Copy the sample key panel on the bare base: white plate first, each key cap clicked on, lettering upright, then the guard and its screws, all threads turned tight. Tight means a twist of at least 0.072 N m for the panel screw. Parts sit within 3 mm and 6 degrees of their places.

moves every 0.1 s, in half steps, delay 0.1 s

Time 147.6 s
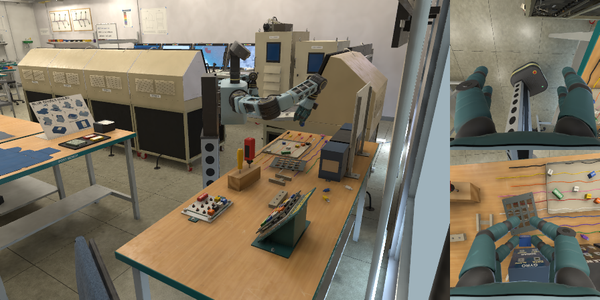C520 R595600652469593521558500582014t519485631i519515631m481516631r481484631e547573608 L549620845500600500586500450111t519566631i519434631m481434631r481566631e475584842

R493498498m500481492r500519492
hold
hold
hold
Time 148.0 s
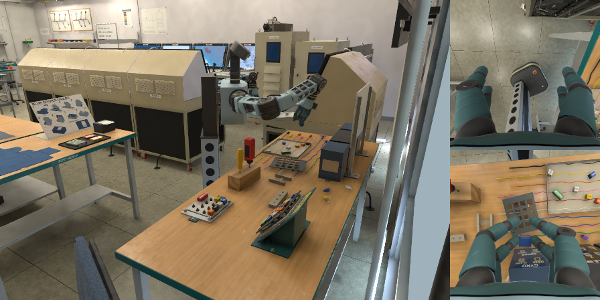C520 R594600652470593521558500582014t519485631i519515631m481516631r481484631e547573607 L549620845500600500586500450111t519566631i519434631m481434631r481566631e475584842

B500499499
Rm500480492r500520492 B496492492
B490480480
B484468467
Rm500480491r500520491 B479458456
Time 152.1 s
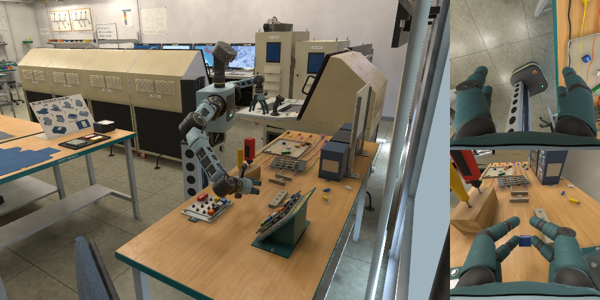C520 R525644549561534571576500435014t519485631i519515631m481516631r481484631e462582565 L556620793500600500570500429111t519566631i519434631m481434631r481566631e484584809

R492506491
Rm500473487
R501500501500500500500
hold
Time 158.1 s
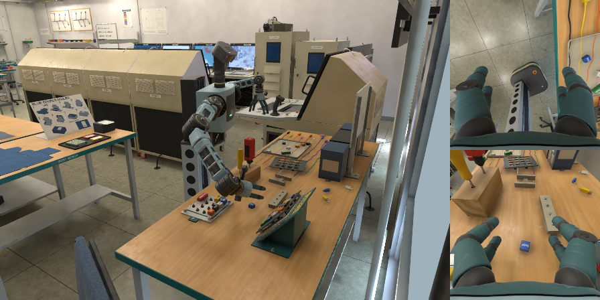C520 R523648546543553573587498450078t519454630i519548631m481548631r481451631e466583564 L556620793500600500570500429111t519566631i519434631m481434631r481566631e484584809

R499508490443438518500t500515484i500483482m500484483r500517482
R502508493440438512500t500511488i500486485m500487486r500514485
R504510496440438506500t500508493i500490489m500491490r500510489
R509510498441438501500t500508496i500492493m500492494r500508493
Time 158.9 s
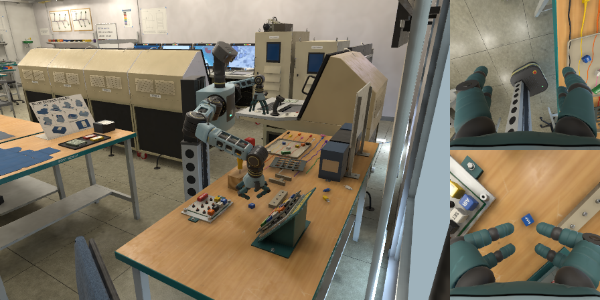C520 R523654542494596526596499526028t519479609i519522610m481522610r481478609e463579564 L556620793500600501570500429111t519566631i519434631m481434631r481566631e484584809

R515516508450440473500i500499500m500499500r500501500
R514516509456446473500t500499500i500499500m500499500r500501500e450484516
R511512509466456475500t500500501e460490515
R508508506478470482500
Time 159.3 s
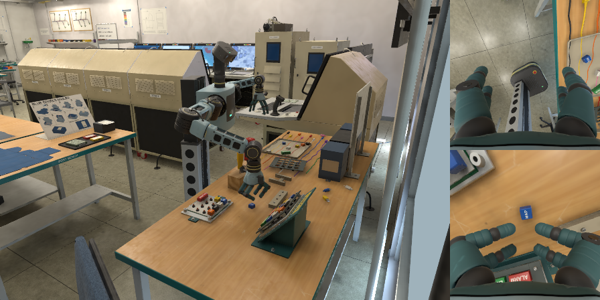C520 R526657542505600494580500560024t519480609i519521609m481521609r481479609e455576567 L556620793500600500570500429111t519566631i519434631m481434631r481566631e484584809

hold
hold
R500500500
hold
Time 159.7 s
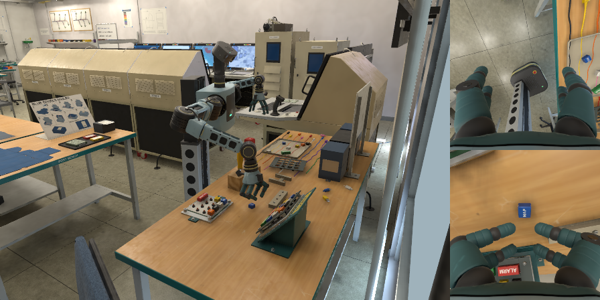C520 R527658543514598485571500570024t519480609i519520609m481520609r481480609e451575568 L556620793500600500570500429111t519566631i519434631m481434631r481566631e484584809

hold
R500520500
R500540500499502499500
R500548500
R499540499t500505499i500495500m500495500r500505500
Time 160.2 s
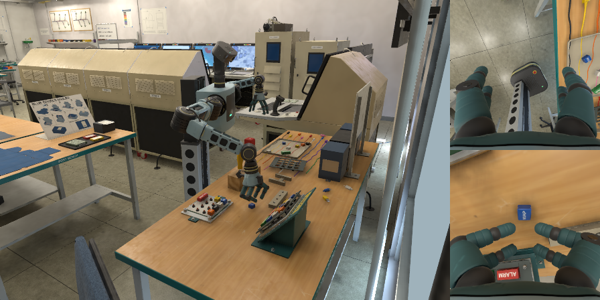C520 R527661543514598485572500570024t519480609i519520609m481520609r481480609e452576568 L556620793500600500570500429111t519566631i519434631m481434631r481566631e484584809

R500524500
R499510501t500505500i500495500m500495500r500505500
Rt500505500i500495500m500495500r500505500
Rt500499500i500499500m500495500r500505500
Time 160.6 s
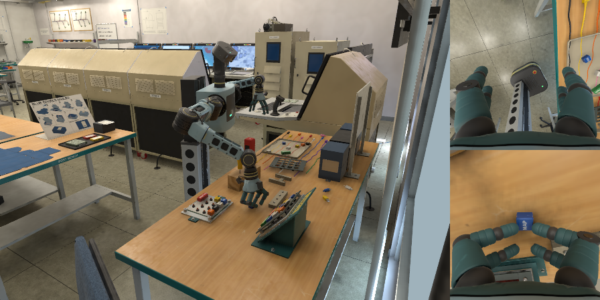C520 R528667543514598485572500569015t519485609i519516609m481516609r481484609e454577567 L556620793500600500570500429111t519566631i519434631m481434631r481566631e484584809

Ri500501500m500495500r500505500
Ri500501500m500495500r500505500
Rm500495500r500505500
Rm500495500r500505500
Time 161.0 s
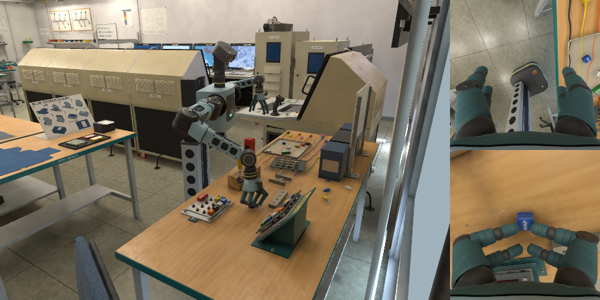C520 R527667543514598485572500569015t519484609i519515609m481510609r481490609e454577567 L556620793500600500570500429111t519566631i519434631m481434631r481566631e484584809

Rm500495500r500505500
Rt500503498i500496498m500497497r500503497
Rt500506497i500491495m500493494r500506494
Rt500508495i500489493m500491491r500509491
Rt500506497i500491495m500493494r500507494
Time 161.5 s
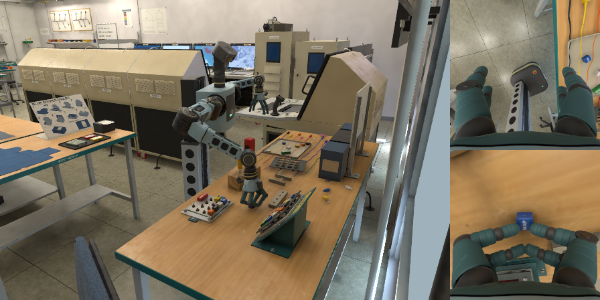C520 R527667543514598485572500569011t519486608i519514608m481505607r481494607e454577567 L556620793500600500570500429111t519566631i519434631m481434631r481566631e484584809

R500498500m500493495r500507495
R500484500m500493495
R497466500500498500500i500490494r500508495
R487458504500486500500
R476458506500470500500t500506496i500489492m500492494r500508494
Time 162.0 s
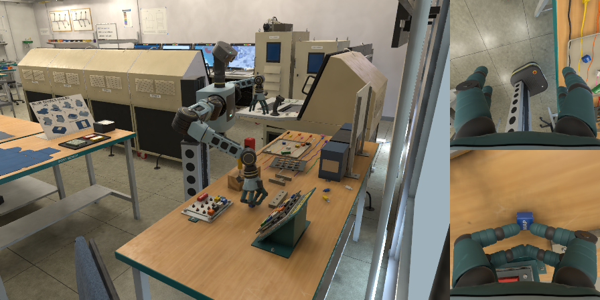C520 R527664543514598485572500570011t519486608i519514609m481505607r481494607e453576567 L556620793500600500570500429111t519566631i519434631m481434631r481566631e484584809

R457462510500448500500t500507496
R443464512501432499500r500509494e439480534
R434468514501422499500m500491494
R432472514500418500500
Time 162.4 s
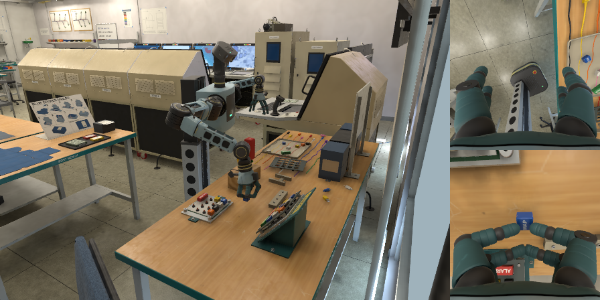C520 R521657544518598489550500587011t519486608i519514609m481505608r481495608e445572572 L556620793500600500570500429111t519566631i519434631m481434631r481566631e484584809

R432478514500416500500
R432482514501416501500e453492538
R433488513501416501500
R432494511500416500500
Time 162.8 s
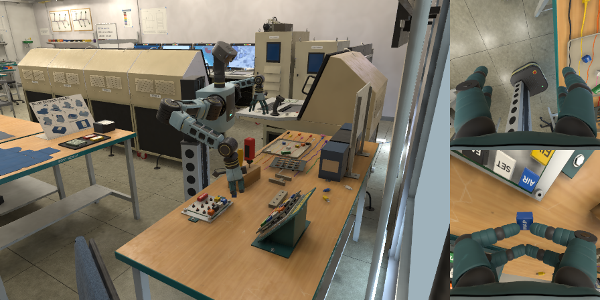C520 R508653547521598500500500600011t519486608i519514609m481505608r481495608e434569579 L555620793500600500570500429111t519566631i519434631m481434631r481566631e484584809

R432502511500416500500
R432506511500416500500e479502522
R433512510501416501500e481510518
R436514510500420500500
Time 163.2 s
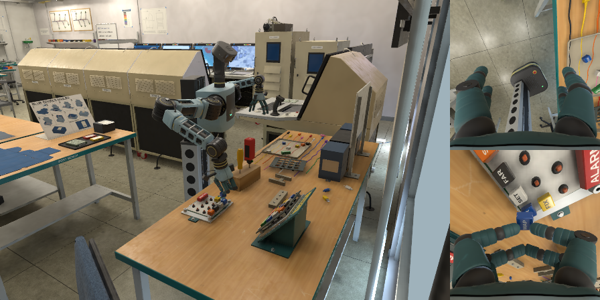C520 R496652549519598510450500586011t519486608i519514609m481505608r481495608e429568585 L555620793500600500570500429111t519566631i519434631m481434631r481566631e483584809

R446514509500434500500
R460510507500450500500
R479506503500470503500
R491502502
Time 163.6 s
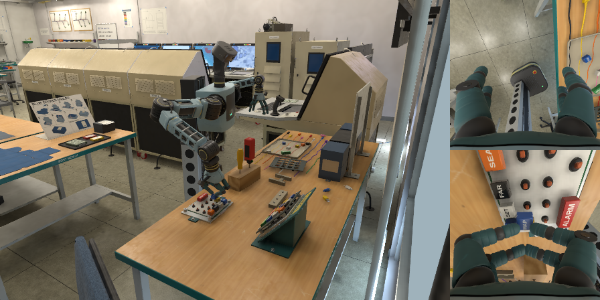C520 R486655551513598517418501557011t519486608i519514609m481505608r481495608e426569587 L555620793500600500570500429111t519566631i519434631m481434631r481566631e483584809

hold
hold
R500500500
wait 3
R501500499
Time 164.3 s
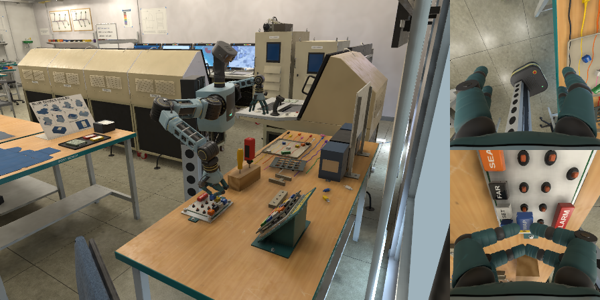C520 R484655551511598518415500552011t519486608i519514609m481505608r481495608e426569587 L555620793500600500570500429111t519566631i519434631m481434631r481566631e483584809

hold
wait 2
R500516500t500508495i500486489m500489491r500511491
R500532500t500512490i500481482m500484484r500516484
R500538500t500513490i500480481m500483483r500517483
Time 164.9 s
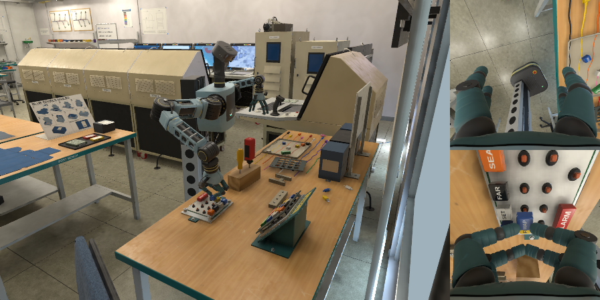C520 R484657551511598518415500552011t519486608i519514609m481505608r481495608e427569586 L555620793500600500570500429111t519566631i519434631m481434631r481566631e483584809

R500536500t500514489i500479480m500483482r500517482
R500532500m500483483r500517483e503514494
R501530501e505516493
R500526500i500479482e502512496
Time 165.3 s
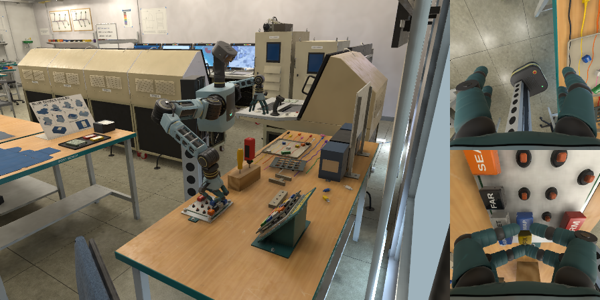C520 R484662551511598518415500553011t519486608i519514608m481505607r481495607e428571584 L555620794500600500570500429111t519566631i519434631m481434631r481566631e483584809

R500522500501500499500e504504496
R500508500e500498500
R500494500e497496506
R500490500e494500505
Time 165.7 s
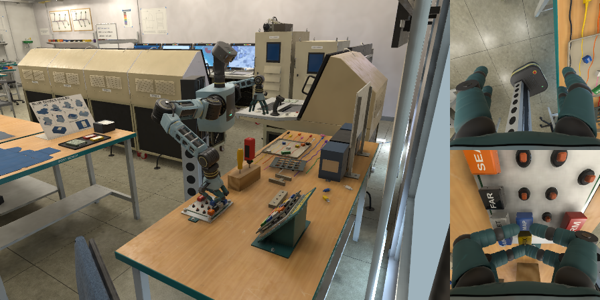C520 R484662551511598517415500553011t519486607i519513608m481505607r481495607e428571585 L555620794500600500570500429111t519566631i519434631m481434631r481566631e483584809

Re496502504
hold
hold
hold
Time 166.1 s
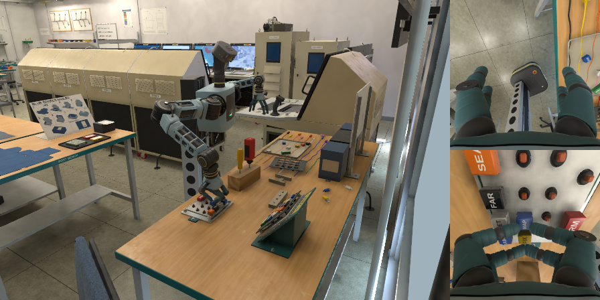C520 R484662551511598518415500553011t519486609i519513609m481505607r481495607e428571585 L555620793500600500570500429111t519566631i519434631m481434631r481566631e483584809

Rt500511491i500483486m500486488r500513488
Rt500504497i500494496m500495496r500505496
R500494500t500499500i500501500m500501500r500499500
Rt500496500i500504500m500503500r500497500
Rt500494500i500506499m500505499r500495499
Rt500496500i500505500m500511500r500489500
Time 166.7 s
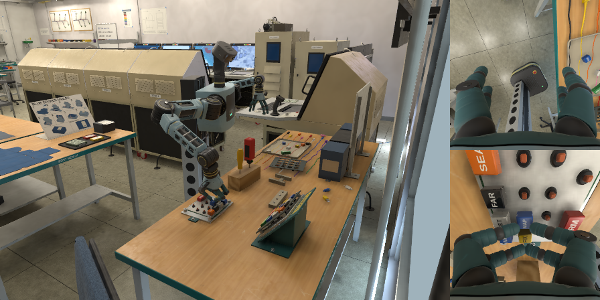C520 R484661551511598518415500553013t519485609i519514609m481507608r481493608e428571585 L555620793500600500570500429111t519566631i519434631m481434631r481566631e483584809

Rt500499500m500510501r500490501
Ri500501500
hold
hold
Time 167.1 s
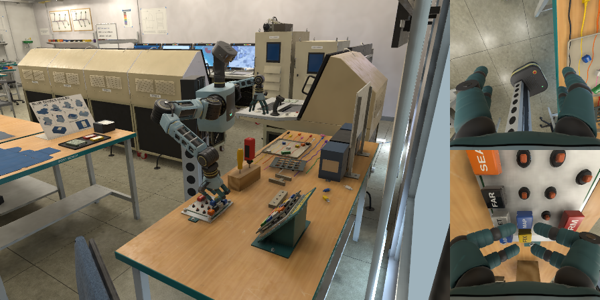C520 R484661551511598518415500553021t519481609i519519609m481517609r481483609e428571585 L555620793500600500570500429111t519566631i519434631m481434631r481566631e483584809

R501496501t500499500i500501500m500503500r500497500
R501484501
R507472502
R533466513500506500500t500499500
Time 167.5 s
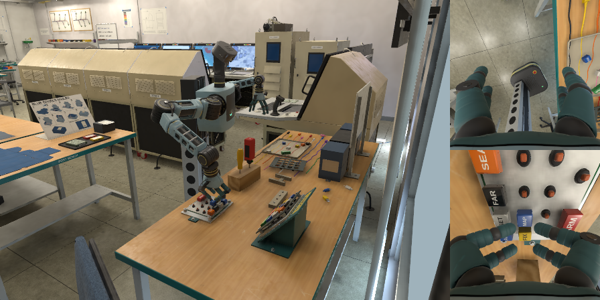C520 R485660551511598518415500553023t519481609i519520609m481520609r481480609e427571586 L555620793500600500570500429111t519566631i519434631m481434631r481566631e483584809

R568466527500510500500
R603470541500514500500
R625476550500516500500e544510456
R635480558501518499500e554520450
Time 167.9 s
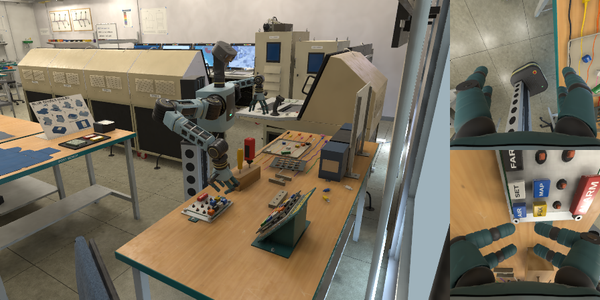C520 R498654556512598517419500558024t519480609i519520609m481520609r481480609e430569583 L555620793500600500570500429111t519566631i519434631m481434631r481566631e483584809

R638482561501520499500
R638484563501520499500
R635486566501520499500
R633486570500520497500
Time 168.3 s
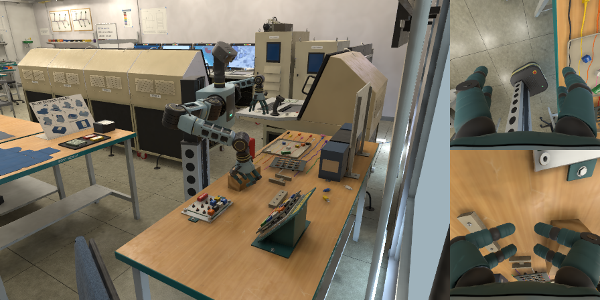C520 R523651567514598515426500567024t519480609i519520609m481520609r481480609e442573574 L556620793500600500570500429111t519566631i519434631m481434631r481566631e484585809

R632488574500520497500
R629490580500520497500
R624494584501520499500
R621496590500520500500
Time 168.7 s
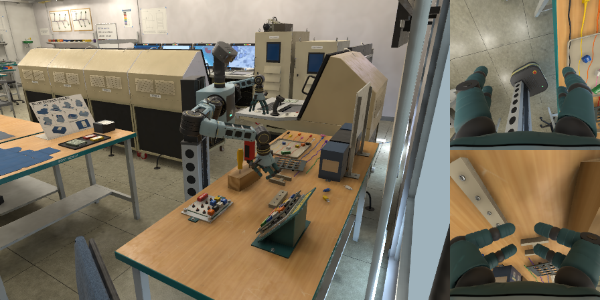C520 R547649581516598514435500576024t519480609i519520609m481520609r481480609e461578565 L556620793500600500570500429111t519566631i519434631m481434631r481566631e484585809

R617496594499520499500e630530494
R614498599500520497500e636526508
R609500603500520497500e632522519
R603504609500520497500e635522534
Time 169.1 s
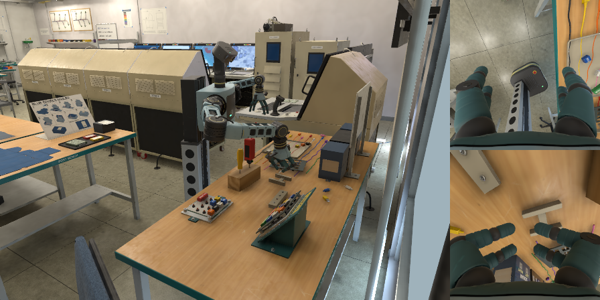C520 R568648598517598512445500584024t519480609i519520609m481520609r481480609e485584563 L556620793500600501570500429111t519566631i519434631m481434631r481566631e484584809

R599508613499520499500e633520546
R595508617500520497500
R590510618500520497500
R589514620500520497500
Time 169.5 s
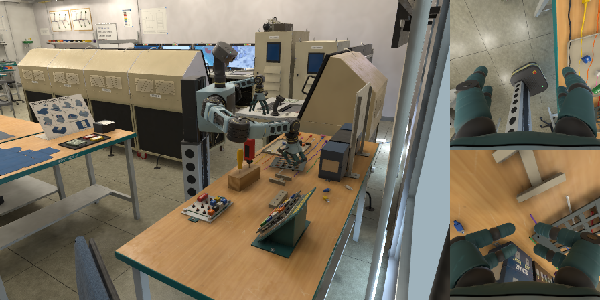C520 R586649619518598509456500590024t519480609i519520609m481520609r481480609e509588571 L556620793500600501570500429111t519566631i519434631m481434631r481566631e483584809

R586516619499520499500
R583520622499518499500
R580520622500518497500
R579522621500518497500
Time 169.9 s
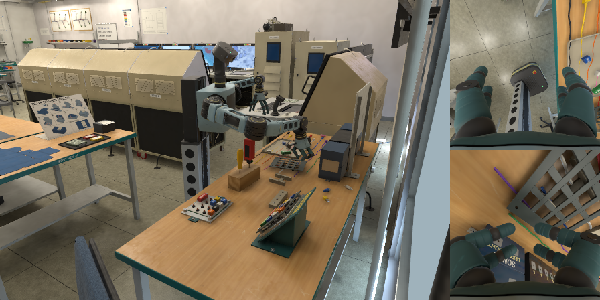C520 R602653641519598507467500594024t519480609i519520609m481520609r481480609e529592588 L556620794500600500570500429111t519566631i519434631m481434631r481566631e483585809

R573522615500518497500
R559518593499514496500
R541512565499510496500
R523506533
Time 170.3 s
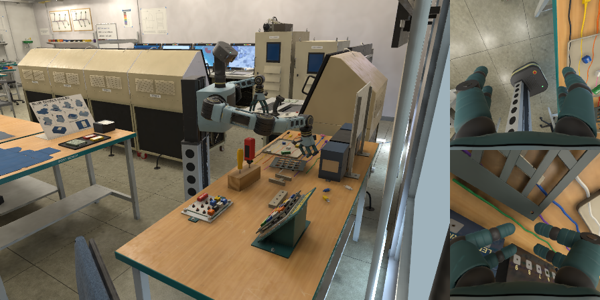C520 R615656661519598505477500597024t519480609i519520609m481520609r481480609e542594611 L556620794500600500570500429111t519566631i519434631m481434631r481566631e483585809

hold
hold
hold
hold
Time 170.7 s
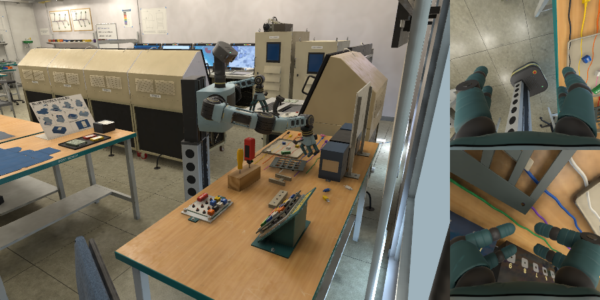C520 R617657664521598504478500598024t519480609i519520609m481520609r481480609e543594618 L556620794500600500570500429111t519566631i519434631m481434631r481566631e483585809

hold
hold
hold
R497498497
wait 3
B500503503
B501512510
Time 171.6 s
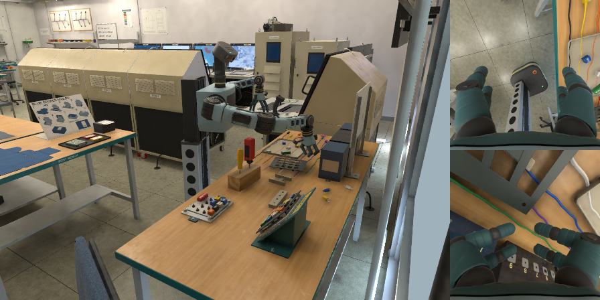C520 R617657664521598504478501598024t519480609i519520609m481520609r481480609e543594617 L556620794500600500570500429111t519566631i519434631m481434631r481566631e483585809

B503524520
B503536531
B503545539
B504550543
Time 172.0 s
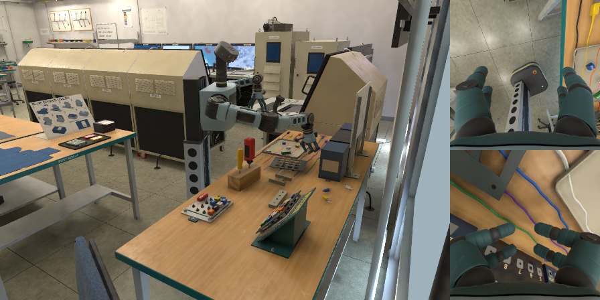C520 R622657680521598506473500596024t519480609i519520609m481520609r481480609e551594630 L553620806500600501574501433111t519566631i519434631m481434631r481566631e480584818

B504552545
B504551544
B504546540
B503538533
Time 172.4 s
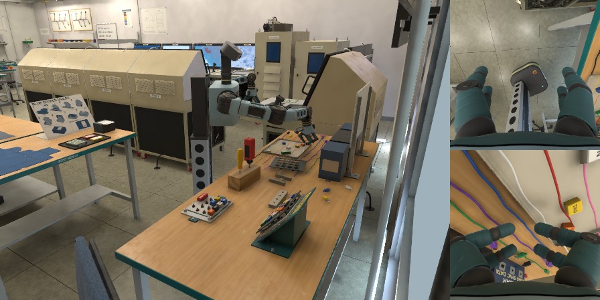C520 R629657722519598508460501592024t519480609i519520609m481520609r481480609e565594662 L544620838500600500582500443111t519566631i519434631m481434631r481566631e470585839

B502528524
B501515513
hold
hold
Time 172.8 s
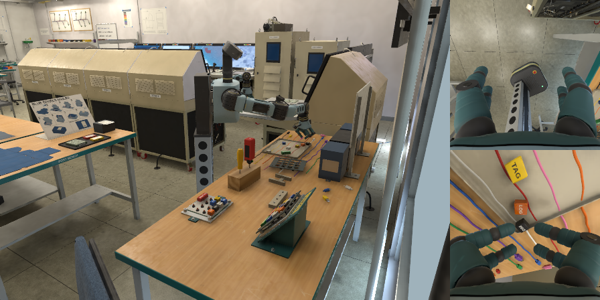C520 R630657745519598509453501588024t519480609i519520609m481520609r481480609e572594680 L537621855500600500587500450111t519566631i519434631m481434631r481566631e463585850

hold
hold
hold
hold
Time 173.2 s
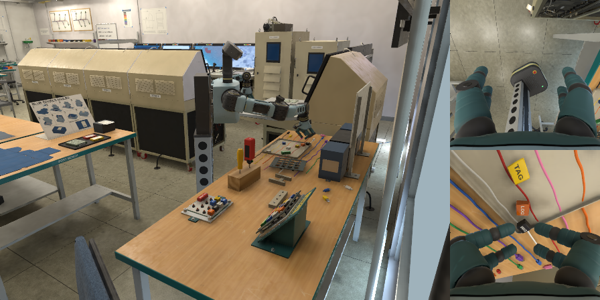C520 R630657744519598510453500588024t519480609i519520609m481520609r481480609e572594680 L537620853500600500586500450111t519566631i519434631m481434631r481566631e463585850

hold
hold
R498512491500504500500
R498526489500506500500
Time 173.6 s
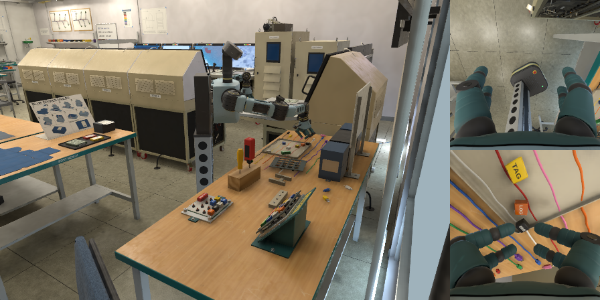C520 R630657744519598509453501588024t519480609i519520609m481520609r481480609e572594680 L537620854500600500587500450111t519566631i519434631m481434631r481566631e463585850

R498536486501508501500
R499536487
R498532491
R499526496t500505500i500495500m500495500r500505500
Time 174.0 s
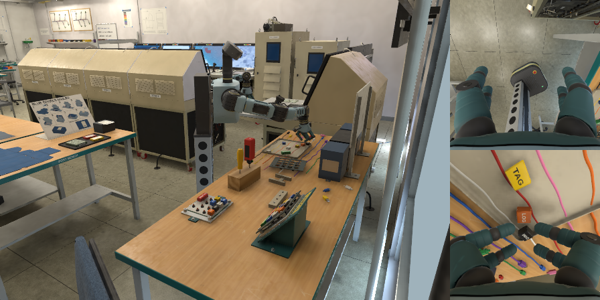C520 R630662743518598509457500590024t519480609i519520609m481520609r481480609e571597680 L537620854500600500587500450111t519566631i519434631m481434631r481566631e463585850

R497516497
Rt500505500i500495500m500495500
Rt500505500i500495500m500495500r500505500
Rt500499500i500500499m500495500r500505500
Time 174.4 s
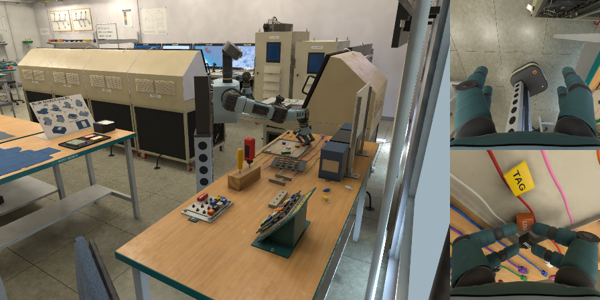C520 R630666742518598509457500590015t519484609i519516609m481516609r481484609e571598680 L537620854500600500587500450111t519566631i519434631m481434631r481566631e463585850

Ri500500499m500495500
Rt500499499m500495500r500505500
Rm500495500r500505500
Rm500495500
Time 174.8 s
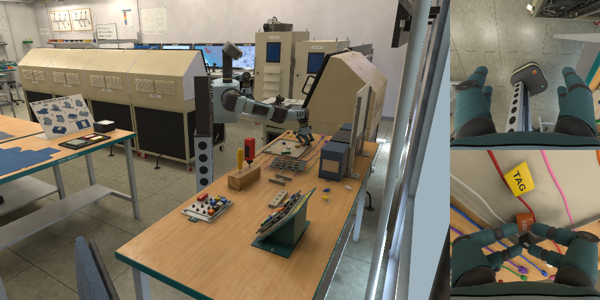C520 R630666742518598509457500590015t519484609i519515609m481510609r481489609e571598680 L537620854500600500587500450111t519566631i519434631m481434631r481566631e463585850

Rm500495500r500505500
Rt500501500i500498499m500499499r500501499
Rt500502499i500496498m500498498r500503498
R499496499m500498497
R497482497t500503499i500496499m500497498r500503498
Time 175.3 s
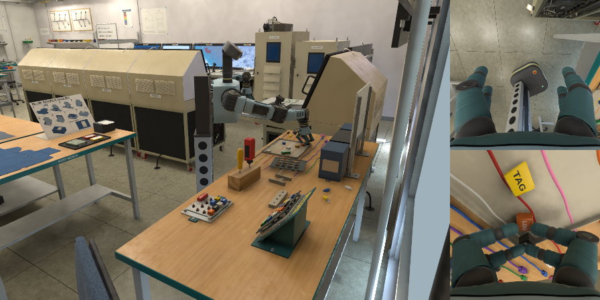C520 R630666742518598509457500590014t519485609i519515608m481506609r481493609e571598680 L537620854500600500587500450111t519566631i519434631m481434631r481566631e463585850

R496464493500502500500i500497499m500497498r500503498
R490454471500508500500t500503499i500496498m500496498r500504498
R482454443500516500500r500504497
R474454407500526500500t500504498i500494497m500495497r500505497
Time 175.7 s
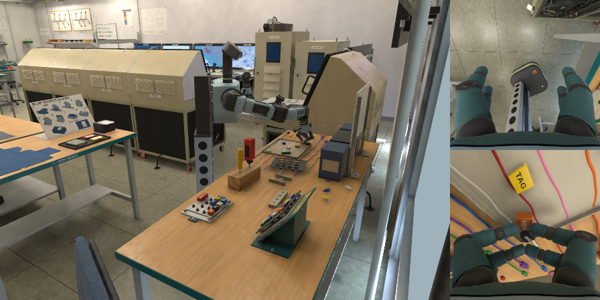C520 R630661741519598509459500591011t519486608i519513608m481506608r481494608e571596677 L537620854500600500587500450111t519566631i519434631m481434631r481566631e463585850

R465456377500534500500i500493496m500494496r500506496
R459456361500538500500t500505497i500492495
R457458357501540501500m500493495r500507495
R456460355500540503500i500491494
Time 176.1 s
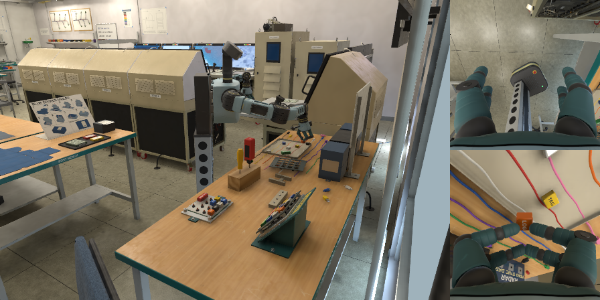C520 R625653721521598505476500597011t519486609i519513609m481505608r481494608e569593656 L537620854500600500587500450111t519566631i519434631m481434631r481566631e463585850

R456462355498542504500t500506496m500492494r500508494
R453464355497542503500t500507496i500490493
R450466355499542501500t500507495i500489492m500491493r500509493
R449468354500542503500
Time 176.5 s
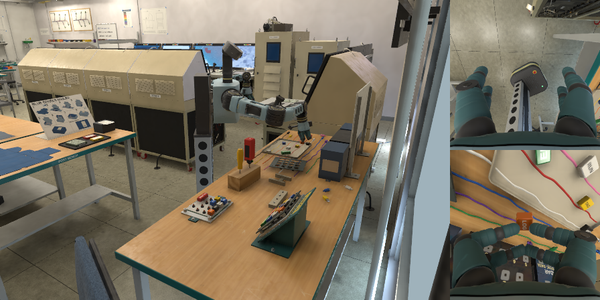C520 R617646696522598500502499600011t519486609i519513609m481505608r481494608e558590635 L537620854500600500587500450111t519566631i519434631m481434631r481566631e463585850

R448470355500542503500e408474419
R446472356500542503500e402472427
R443476356499542501500e398472437
R441478356499542501500
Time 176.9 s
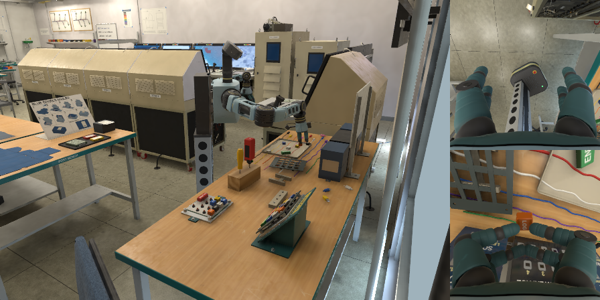C520 R607640666521598495530499595011t519486609i519513609m481505608r481494608e536584616 L537620854500600500587500450111t519566631i519434631m481434631r481566631e463584850

R438480359499544501500
R433482360500544503500
R429486361500544503500
R426488364499544501500
